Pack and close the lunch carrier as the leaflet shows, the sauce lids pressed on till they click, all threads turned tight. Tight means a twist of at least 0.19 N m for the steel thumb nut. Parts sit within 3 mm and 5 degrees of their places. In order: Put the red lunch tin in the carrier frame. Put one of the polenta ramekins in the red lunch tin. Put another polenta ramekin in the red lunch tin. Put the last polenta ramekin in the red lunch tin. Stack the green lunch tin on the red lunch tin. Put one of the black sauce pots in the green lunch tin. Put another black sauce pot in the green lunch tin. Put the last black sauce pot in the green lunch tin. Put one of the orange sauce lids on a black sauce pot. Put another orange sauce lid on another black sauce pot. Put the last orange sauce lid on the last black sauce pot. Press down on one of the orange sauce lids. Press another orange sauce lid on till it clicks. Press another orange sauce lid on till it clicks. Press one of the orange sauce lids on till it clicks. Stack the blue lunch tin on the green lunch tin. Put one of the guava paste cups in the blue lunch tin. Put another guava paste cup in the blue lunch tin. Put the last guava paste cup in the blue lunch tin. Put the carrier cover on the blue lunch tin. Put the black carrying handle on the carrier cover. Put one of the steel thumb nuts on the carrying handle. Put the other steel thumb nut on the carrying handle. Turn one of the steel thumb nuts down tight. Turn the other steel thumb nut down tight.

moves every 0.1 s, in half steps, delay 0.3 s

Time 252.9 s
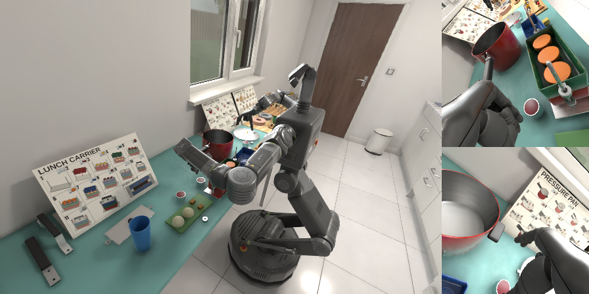C530 R552639561500600500419500559096t516488623i524605625m506606625r490540566l479539559e620597613 L482656448501600500472500404000t521456580i518452625m506456575r490460566l478461560e527607374

B476560474
B478557476
B480552478
B481546481
L502498506498500501500 B484540483
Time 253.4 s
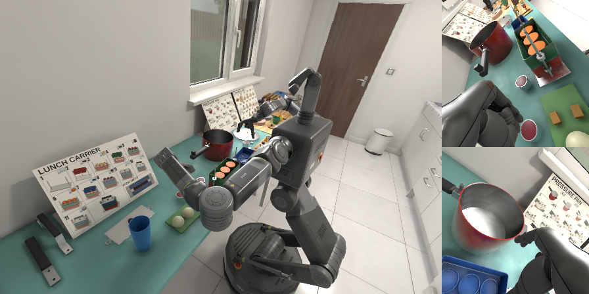C530 R551639530500600500426500567096t516488623i524605625m506606625r490540566l479539559e623597572 L468656424501600501462501407000t521456580i518452625m506456575r490460566l478461560e504607344

B487532487
B491522490
B495512495
hold
hold
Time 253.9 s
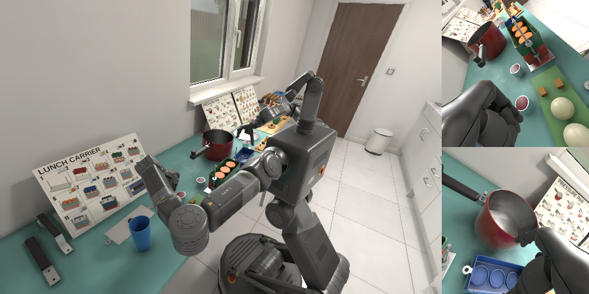C530 R548639513500600500429500571096t516488623i524605625m506606625r490540566l479539559e624597552 L460656412500600500457500410000t521456580i518452625m506456575r490460566l478461560e492606332

L501498504
hold
hold
hold
hold
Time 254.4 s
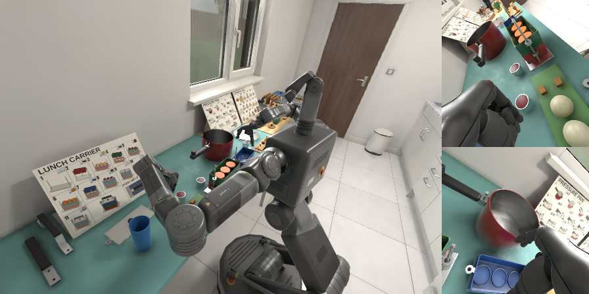C530 R548640513500600500430500571096t516488623i524605625m506606625r490540566l479539559e624597549 L460656413500600500457500410000t521456580i518452625m506456575r490460566l478461560e490606330

hold
R506516515497496502500
R511536529495490506500
R515556544492482509500
R518568551488474511500
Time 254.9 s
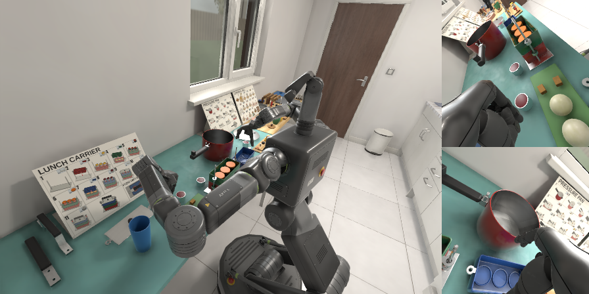C530 R548640513500600499429500570096t516488623i524605625m506606625r490540566l479539559e625598549 L459656412500600500457500410000t521456580i518452625m506456575r490460566l478461560e490606329

R518568551486474511500
R518562544486476511500
R512554536490480510500
R509548528492486509500
R506538518494490505500
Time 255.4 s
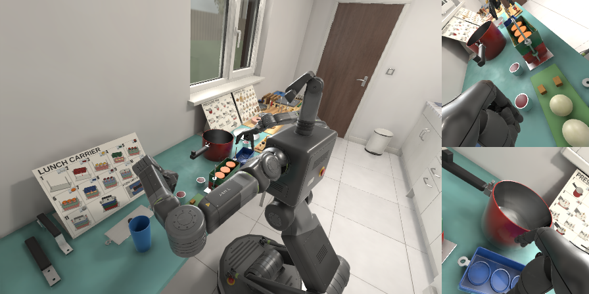C530 R551657524493599488416501555096t516488623i524604625m506606625r490540566l479539559e650606545 L459656412500600500457500410000t521456580i518452625m506456575r490460566l478461560e490607329

R504528512494494502500
R502516506
R502506503500500500500
hold
hold
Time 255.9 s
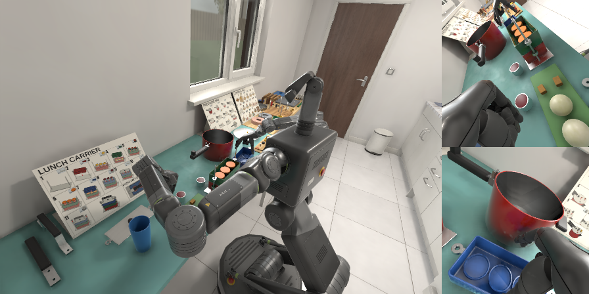C530 R553666528490598481412500547096t516488623i524604625m506606625r490540566l479539559e656608542 L459656412500600500457500410000t521456580i518452625m506456575r490460566l478461560e490607329

R500498500
hold
R499498498
R497498500
hold
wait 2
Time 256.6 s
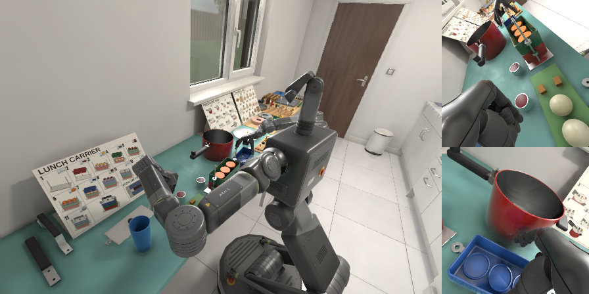C530 R553666528490598482412500547096t516488623i524604625m506606625r490540566l479539559e656608542 L459656412500600500457500410000t521456580i518452625m506456575r490460566l478461560e490607329

R503512500500498500500
R503526500498496501500
R503536500
R503538500
R501532502
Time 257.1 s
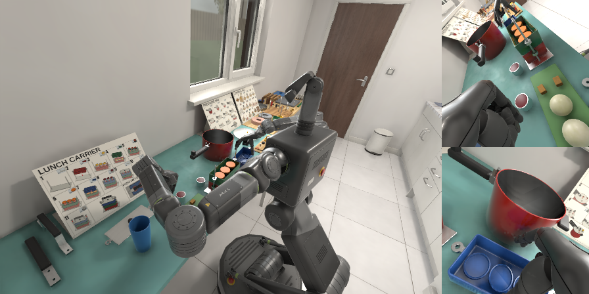C530 R553669528490598481411500546096t516488623i524604625m506606625r490540566l479539559e656609542 L459656412500600500457500410000t521456580i518452625m506456575r490460566l478461560e490607329

R500524500
hold
hold
R501500502
hold
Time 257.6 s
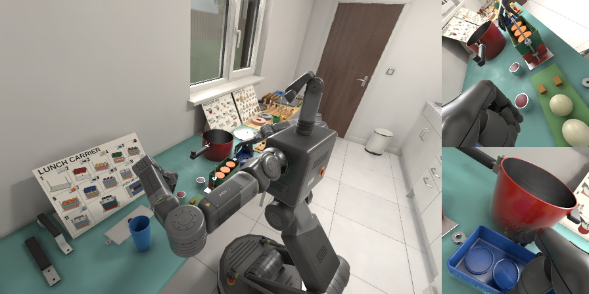C530 R553676528490598481411500546096t516488623i524604625m506606625r490540566l479539559e655612542 L459656412500600500457500410000t521456580i518452625m506456575r490460566l478461560e490607329

Rt499507502i500497501m500497500
Rt499509502i500495501m500495500
Rt500508501
Rt500501500i500502499m500495500
Rm500495500
Rt500500501i500503499m500495500
Rm500495500
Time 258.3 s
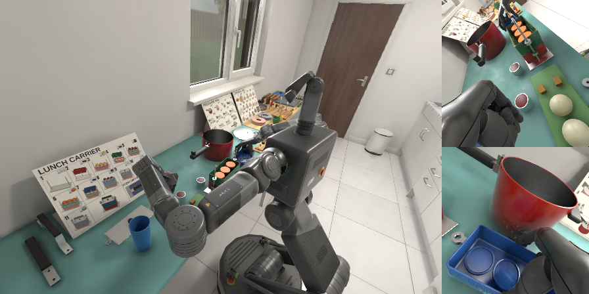C530 R553676528490598481411500546093t515492624i524601626m506601625r490540566l479539559e655612542 L459656412500600500457500410000t521456580i518452625m506456575r490460566l478461560e490607329

Rm500495500
Rt500501500m501500500
Rt500516503i500494501m500493500r500500499l500500499
Rt501534504i499486503m500485499r500500497l501500498
Rt501547501i499479503m499477497l501500497
R501500502r500500497
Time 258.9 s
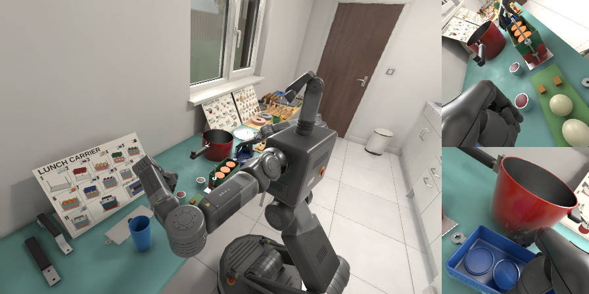C530 R553676528490598481411500546093t515490624i524601626m506596625r490540566l479539559e655612542 L459656412500600500457500410000t521456580i518452625m506456575r490460566l478461560e490607329

Rt502547500i499480502m500476497r500500497l501500497
R501500502r500500497
R501490502r500500497l500500498
R501476502r500500497l500500498
R498460501
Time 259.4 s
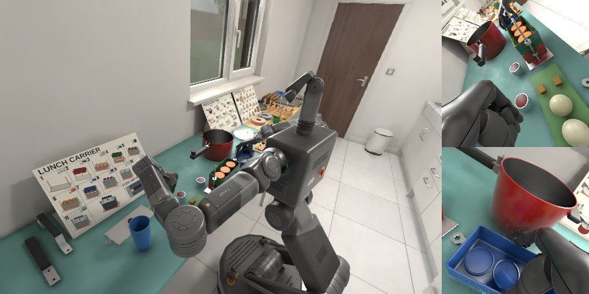C530 R553676528489598481411499546087t515494625i524598627m506594625r490540562l479539556e655612542 L459656412500600500457500410000t521456580i518452625m506456575r490460566l478461560e490607329

R499450498
R500436500r500501498l500501499e504472502
R500426500500502500500e504470502
R500420500e501470502
R501416502r500501499l500501499
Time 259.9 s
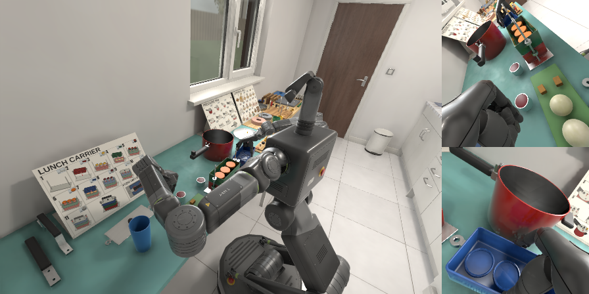C530 R553667528490598481411500546087t514493624i524597627m506594626r490540559l479539553e656608542 L459656412500600500457500410000t521456580i518452625m506456575r490460566l478461560e490607329

R501406502
R500396500500502500500 L500498500
R500392500t503547500r499501499l500501499
R498392497500502497500
R489400481
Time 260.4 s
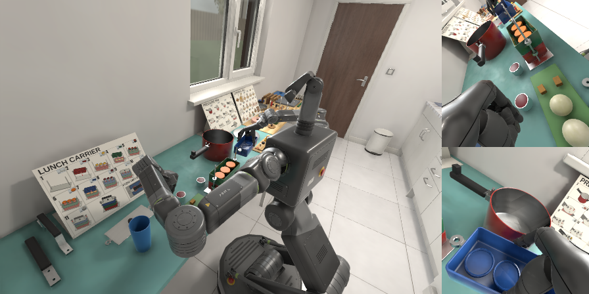C530 R553648528490598481412500547087t514493624i524597627m506594626r490541557l478540552e657602543 L459656412500600500457500410000t521456580i518452625m506456575r490460566l478461560e490607329

R479412461500502500500e453458514
R465442436
R454474417500502500500
R448496406500502500500
R447502408500502500500
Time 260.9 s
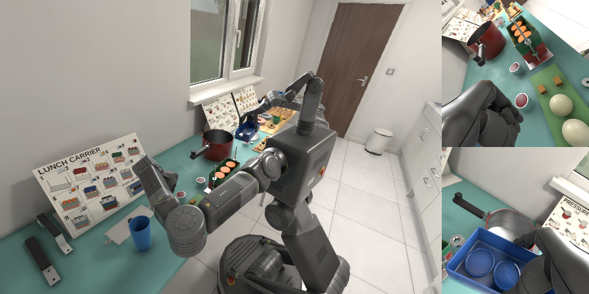C530 R550621524490598482413500548087t514493624i524597627m506594626r490542556l478541551e650593545 L459656412500600500457500410000t521456580i518452625m506456575r490460566l478461560e490607329

R448504406498502501500
R450502408498502501500t504547500i498482502r500501500e383470489
R452502408500502500500e381470481
R451504407500502500500e376470467
R451510407e379478457
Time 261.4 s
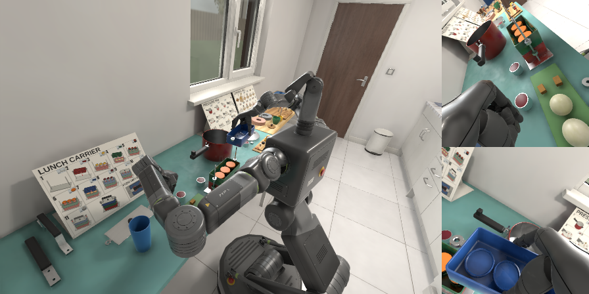C530 R537619500490598482413500550087t514493624i524597627m506594626r490542556l478541551e623586548 L459656412500600500457500410000t521456580i518452625m506456575r490460566l478461560e490607329

R453514413498502501500e390484452
R465532432
R474546452
R488550474
R497546490
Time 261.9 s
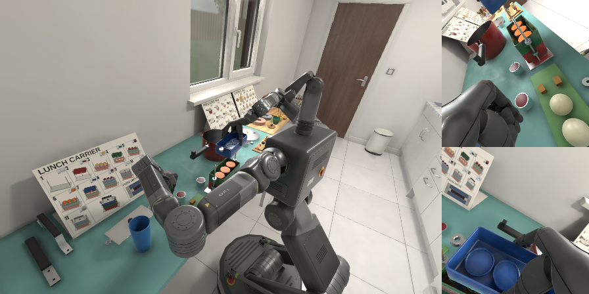C530 R524622475490598482414500552087t515493625i524597627m506593626r490543556l478541551e591579539 L459656412500600500457500410000t521456580i518452625m506456575r490460566l478461560e490606329

R502534499
R503524500500502500500
R503512500
hold
hold
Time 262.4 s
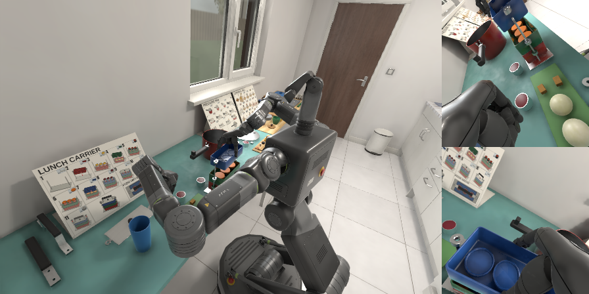C530 R520634468490598482415500552087t516493625i524597627m506593626r490543556l478541551e582585535 L459656412500600500457500410000t521456580i518452625m506456575r490460566l478461560e490606329

R501498502
hold
R503500500500498503500
R504502499498498507500
Rt501547500
R502498503
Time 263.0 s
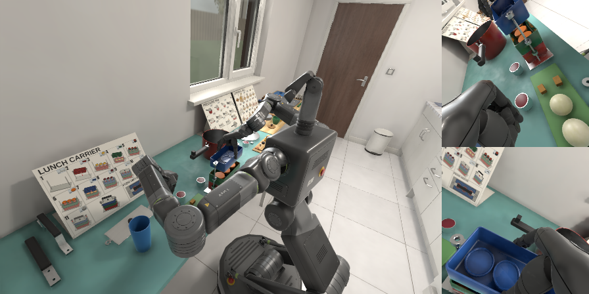C530 R520636468489598482415500552087t516493625i524597627m506593626r490543556l478541551e582586535 L459656412500600500457500410000t521456580i518452625m506456575r490460566l478461560e490606329

R501502502
R501510502
R503514500
R503516500
R503524500
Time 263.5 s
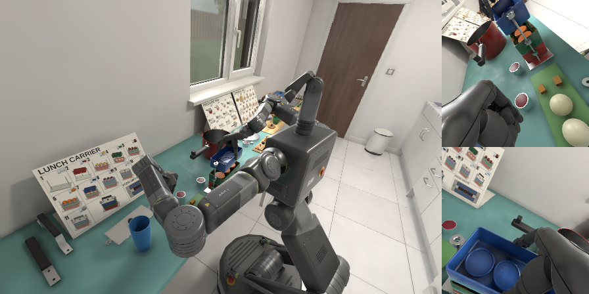C530 R520638468487597481415499552087t515493624i524597627m506593626r490543556l478541551e582588536 L459656412500600500457500410000t521456580i518452625m506456575r490460566l478461560e490606329

R501530502
R501526502
R503522500
R503514500
R503510500
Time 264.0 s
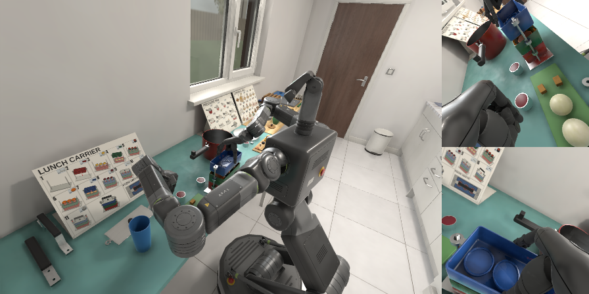C530 R520644468487597481415499552087t515493624i524597627m506593626r490543556l478541551e582593536 L459656412500600500457500410000t521456580i518452625m506456575r490460566l478461560e490606329

hold
hold
hold
hold
hold
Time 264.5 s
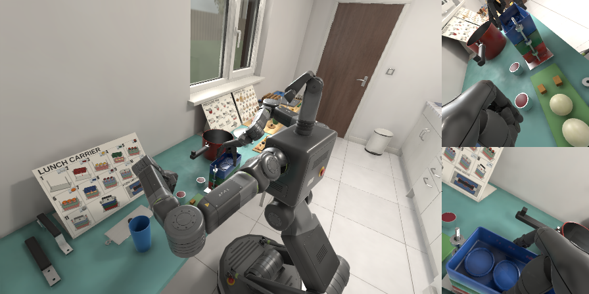C530 R520647468487597481415499552087t515493624i524597627m506593626r490543556l478541551e581594536 L459656412500600500457500410000t521456580i518452625m506456575r490460566l478461560e490606329

R504496502
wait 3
R504498502t501523503i499491502m500488499
Rt500499500i500501500m500499500
Rm500501500
R503498500t500499500i500502500m500501500
Rt500499500m500501500
R503496500m500502500
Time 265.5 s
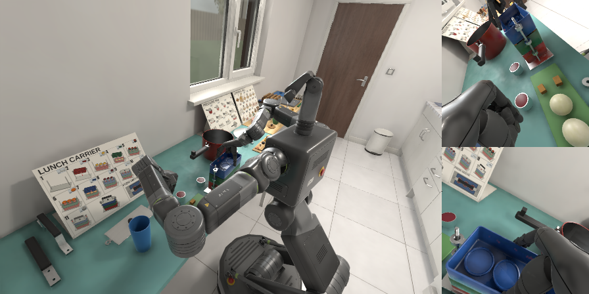C530 R520647468487597481415498552090t515491624i524598627m506595626r490543556l478541551e582594536 L459656412500600500457500410000t521456580i518452625m506456575r490460566l478461560e490606329

R503486500t500498499i500503499m500509500r500500503l500499503
R501474502i500506498m500511499r500499504
R501462502i500507498m500508500r500498507l501498506
R497454500500496500500l501499504
R482448493500486500500r500500504
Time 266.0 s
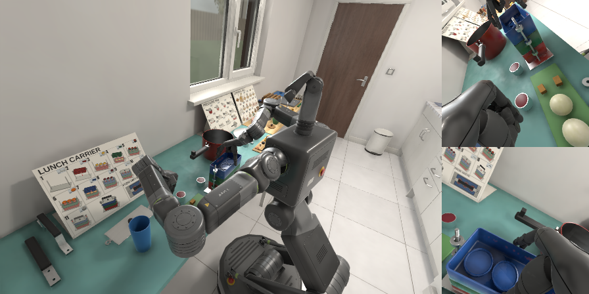C530 R520645468487597481415498552096t515489623i524599626m506604626r490542558l478541553e582593536 L459656412500600500457500410000t521456580i518452625m506456575r490460566l478461560e490606329

R467444485500476500500r500500502l500500502
R452450478502472499500r500500502
R444462474502470499500l500500502
R451486477500476500500
R465506483498482501500r500499501
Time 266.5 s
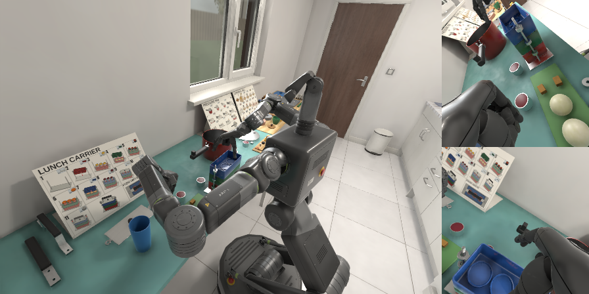C530 R515633466490597480409499541096t515488623i524605624m506607626r490541564l478539557e582587536 L459656412500600500457500410000t521456580i518452625m506456575r490460566l478461560e490606329

R485512493l501500501
hold
R501500502501500502500
hold
hold
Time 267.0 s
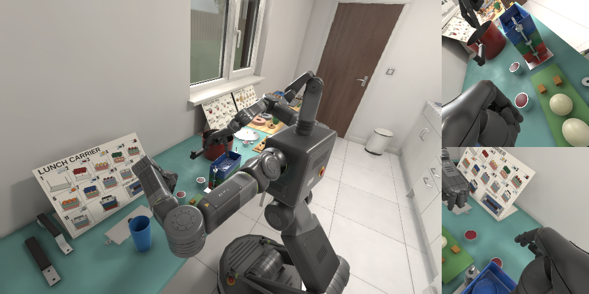C530 R505631461493598479403499526096t515488623i524605624m506607626r490540566l479539559e577587532 L459656412500600500457500410000t521456580i518452625m506456575r490460566l478461560e490606329

B501498502
B504490509
B509477520
B515464531
B520454539
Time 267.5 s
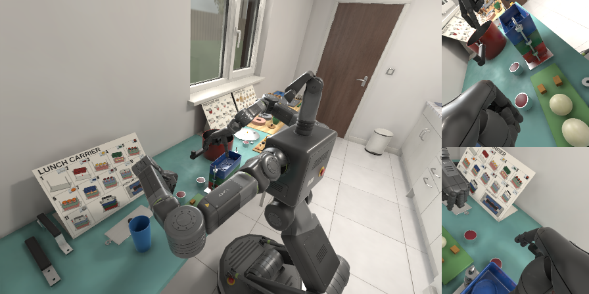C530 R505632461493598480403499525096t515488623i524605624m506607626r490540566l479539560e577586533 L459657411501600500458501409000t521456580i518452625m506456575r490460566l478461560e491606330

B522449543
B522448544
B520453541
B517461535
R499498496 B511474524
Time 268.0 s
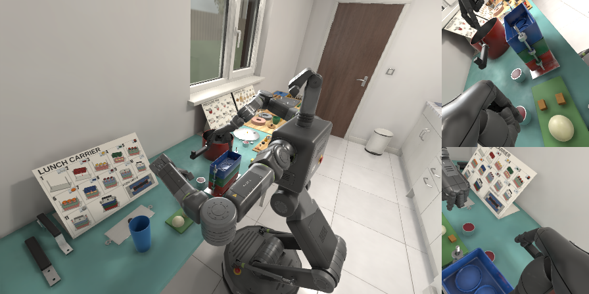C530 R511631475496598478401498511096t515488623i524605624m506607626r490540566l479539560e570587555 L473656419500600500471500404000t521456580i518452625m506456575r490460566l478461560e515606341

B505487512
hold
hold
hold
hold
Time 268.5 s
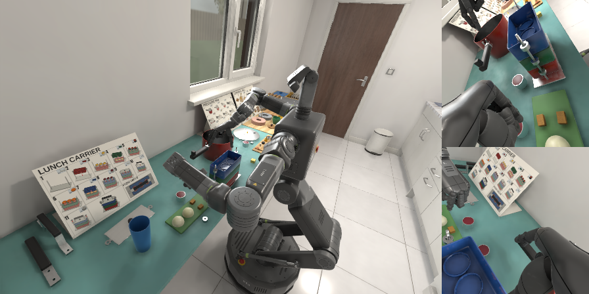C530 R512631481498598478400499503096t515488623i524605624m506607626r490540566l479539560e565586565 L478656422500600500479500402000t521456580i518452625m506456575r490460566l478461560e527606348

hold
hold
hold
hold
hold
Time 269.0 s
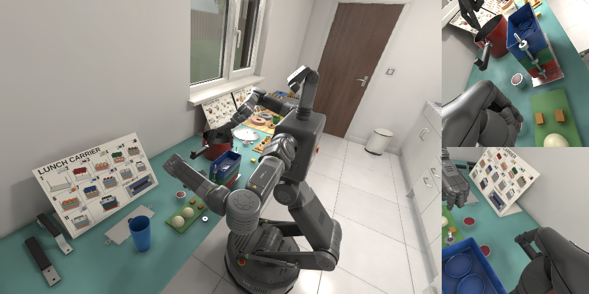C530 R512631480498598478400498503096t515488623i524605624m506607626r490540566l479539560e565586565 L478656421500600500479500402000t521456580i518452625m506456575r490460566l478461560e527606348

hold
hold
hold
hold
hold
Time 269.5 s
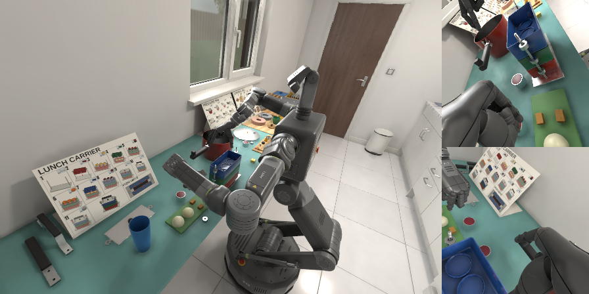C530 R511631480498598478400499503096t515488623i524605624m506607626r490540566l479539560e565586565 L478656421500600500479500402000t521456580i518452625m506456575r490460566l478461560e527606348

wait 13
Ri499500500m500497500
Ri497500500m499476497
Ri494500499m498453483
Ri493500499m500444460
Rm501460454
Ri497503499m502483465
hold
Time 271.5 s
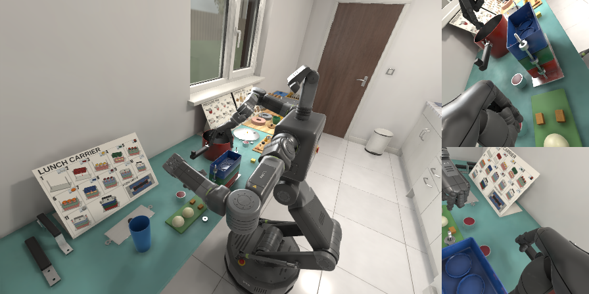C530 R511631480498598478400499503085t515488623i519604625m504572617r490540566l479539560e565586565 L478656421500600500479500402000t521456580i518452625m506456575r490460566l478461560e527606348

hold
hold
hold
hold
R500500500t500502501i500499500
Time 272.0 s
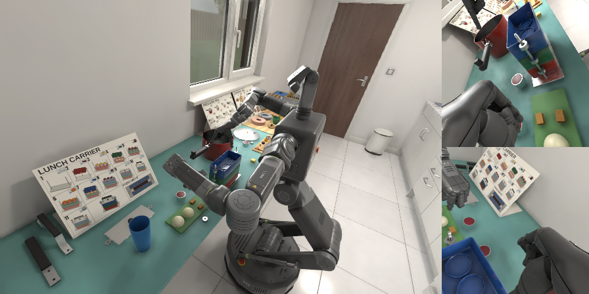C530 R511631480498598478400499503071t515488623i515605624m506544575r490540566l479539560e565586565 L478656421500600500479500402000t521456580i518452625m506456575r490460566l478461560e527606348

R487506489500496500500t500512501i500494501
R471514477500492500500t500517501i500489501
R450522462500484500500i500490500
R437528452500478500500t500512500
R437530452500476500500t500506500i500493499
R445530459500478500500t500503501i499500500
R457532465500478500500t500512499i500489500m500500498r500501499l500500499
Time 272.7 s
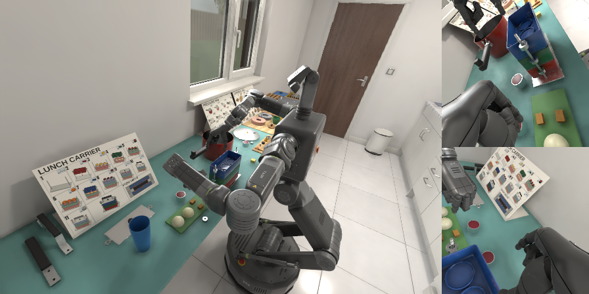C530 R502636473501598479400499492047t515505624i515590626m506544575r490540566l479539560e559590558 L478656421500600500479500402000t521456580i518452625m506456575r490460566l478461560e527606348

R464536472498480501500t500502500i500498500m500499500r500501500l500499500
R472546479498480501500i500497500
R478556484500480500500i500500499m500500501r500500501l500500501
R488564491501478502500i500499500
R496568495501478502500
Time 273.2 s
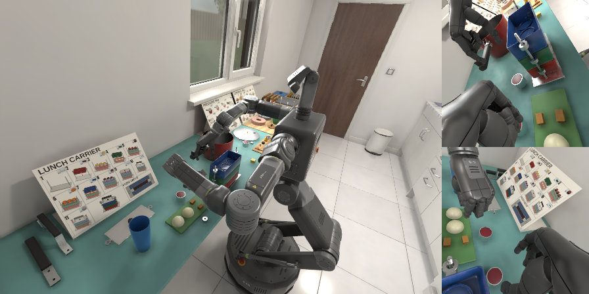C530 R490646463506598479404500473036t515513624i515584626m506543574r490541566l479539559e553598548 L478656421500600500479500402000t521456580i518452625m506456575r490460566l478461560e527606348

R500568500500482500500e504566492
R501564502500484500500e506570491
R501554502498488501500
R503540500498492501500
R503522500500496500500
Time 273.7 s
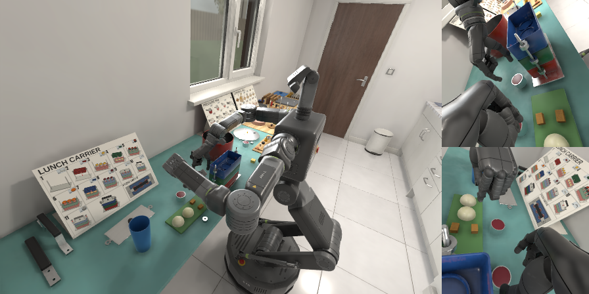C530 R488664462510598481410500456037t515511624i515583626m506544574r490540566l479539560e553612546 L478656421500600500479500402000t521456580i518452625m506456575r490460566l478461560e527606348

hold
hold
hold
R504508499
R504520499
R504528499
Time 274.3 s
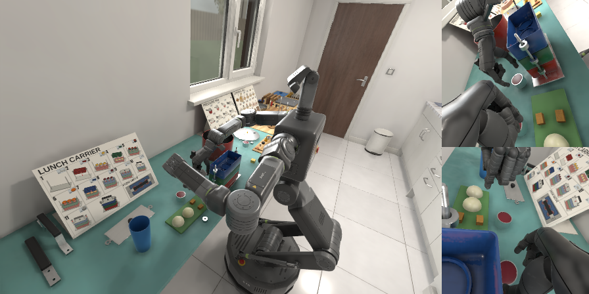C530 R488670462510598481412500452037t515511624i515583626m506544574r490540566l479539560e554616545 L478656421500600500479500402000t521456580i518452625m506456575r490460566l478461560e527606348

R503528500
R503524500
R503520500e504524492
Re504520495
hold
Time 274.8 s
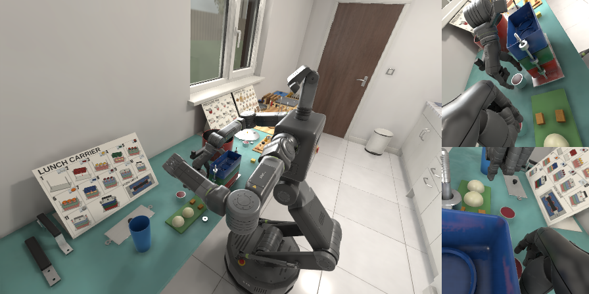C530 R489677462510598481412500452037t515511624i515583626m506544574r490540566l479539560e554619544 L478656421500600500479500402000t521456580i518452625m506456575r490460566l478461560e527606348

R501498502
hold
Rt500503500i500498500
Rt500505500i500495500
hold
Rt500504500i500495500
Rt500504500i500495500
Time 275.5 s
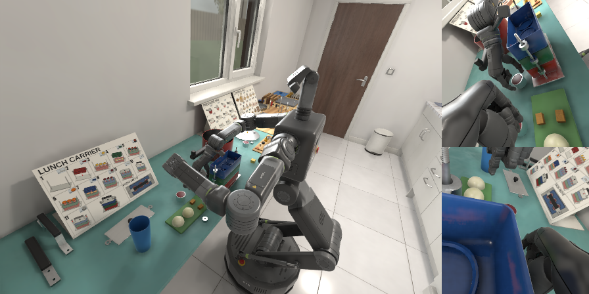C530 R489679462510598482412500452034t515513624i515581626m506544574r490540566l479539560e555622544 L478656421500600500479500402000t521456580i518452625m506456575r490460566l478461560e527606348

Ri500495500
Rt500504500i500495500
Rt500502500l500500499
Rt501508499i501492499m500500498r500500498l500500498
Rt501513498i501487497m500500497r500500497l501500497
R501496502t501514498i501486497m500500497
R503484500t501516497i501484497m500500497r500500497l501501497
